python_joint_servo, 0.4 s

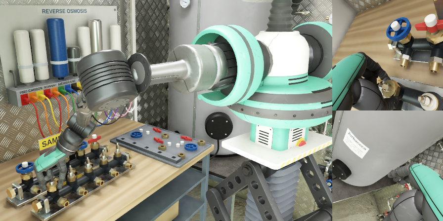R joints 66 118 -15 137 106 -94 58, 264 -355 486, -1 0 -100, 88 -48 -1, 96, tips 15 -12 123, 21 106 124, 4 106 125, -13 107 122, -28 104 102. L joints 62 98 -94 111 37 -57 102, 342 557 83, -1 0 -100, -47 -88 0, 14, tips 16 -26 124, 15 -66 126, 7 -44 64, -9 -41 57, -21 -41 52. Torso joints 335. Base. Camera -505 753 597, 77 -56 -32, -58 -81 1
right.servo_j([1.149, 2.062, -0.262, 2.389, 1.851, -1.637, 1.012])
right.gripper.move(0.096)
right.move_thumb(0.015, -0.012, 0.123)
right.move_index(0.021, 0.106, 0.124)
right.move_middle(0.004, 0.106, 0.125)
right.move_ring(-0.013, 0.107, 0.122)
right.move_little(-0.028, 0.104, 0.102)
left.servo_j([1.083, 1.714, -1.638, 1.933, 0.640, -0.992, 1.782])
left.gripper.move(0.014)
left.move_thumb(0.016, -0.026, 0.124)
left.move_index(0.015, -0.066, 0.126)
left.move_middle(0.007, -0.044, 0.064)
left.move_ring(-0.009, -0.041, 0.057)
left.move_little(-0.021, -0.041, 0.052)
torso.move(0.335)
base.move(0.000, 0.000, 0.000)

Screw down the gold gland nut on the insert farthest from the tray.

right.servo_j([1.149, 2.062, -0.268, 2.392, 1.846, -1.633, 1.013])
left.servo_j([1.015, 1.826, -1.650, 1.851, 0.841, -0.373, 0.971])
left.gripper.move(0.000)
left.move_thumb(0.016, -0.045, 0.119)
left.move_index(0.018, -0.044, 0.119)
left.move_middle(0.007, -0.045, 0.063)
left.move_ring(-0.010, -0.043, 0.056)
left.move_little(-0.021, -0.041, 0.051)
torso.move(0.336)
